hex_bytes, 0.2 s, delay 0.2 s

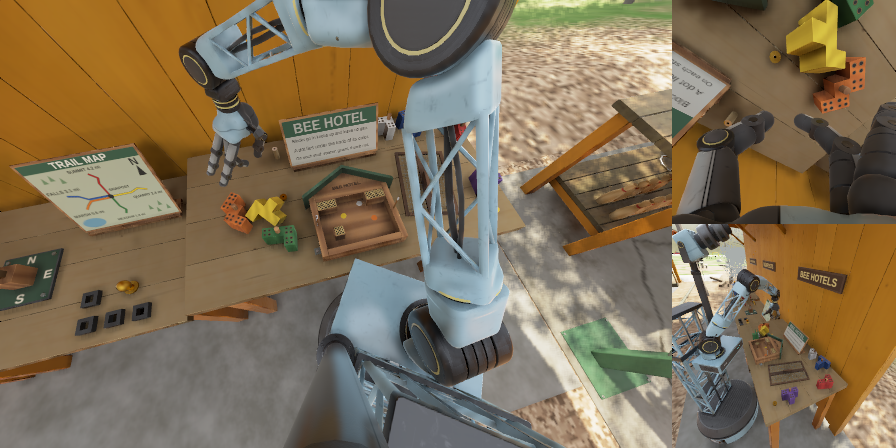R -273 562 494, -3 100 -4, -65 -5 -76, 27, tips 0 -26 176, 30 122 159, 0 24 178, -30 122 159. Base. Camera 759, 0 91 41, 100 0 0

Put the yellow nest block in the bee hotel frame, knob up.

86880C83E7CC87A932C408007C7801800800800800836800800800800800800800
